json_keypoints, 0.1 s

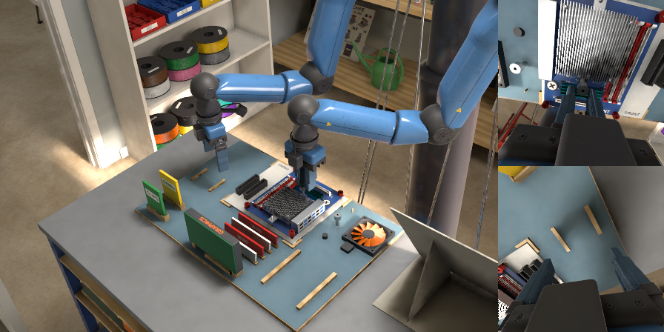R 449 -368 84, 0 0 -100, -34 -94 0, 94. L 370 -108 80, 0 0 -100, 1 -100 0, 21. Base. Camera 1230 686 1088, -51 -59 -63, -71 70 -9
{"right": {"points": [449.2, -367.9, 203.6, 468.4, -314.1, 83.7, 429.6, -421.2, 83.5]}, "left": {"points": [369.8, -107.6, 199.9, 369.9, -128.0, 79.9, 369.5, -87.1, 79.9]}, "base": [0.0, 0.0, 0.000]}

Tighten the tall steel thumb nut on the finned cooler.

{"right": {"points": [449.7, -367.6, 203.5, 468.9, -313.8, 83.5, 430.0, -421.0, 83.4]}, "left": {"points": [389.8, -113.9, 199.7, 389.5, -134.2, 79.7, 389.2, -93.3, 79.8]}, "base": [-0.3, 0.2, 0.000]}
